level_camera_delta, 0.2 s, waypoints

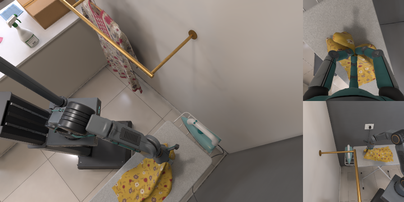R 10 1049 61, 31 94 -13, -23 -6 -97, 3, tips 0 -4 144, 9 8 143, -10 7 143. Camera 2085, -7 94 35, 100 7 0

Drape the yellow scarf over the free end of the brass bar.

R483432520499500495497t500511494i490492494m510493494
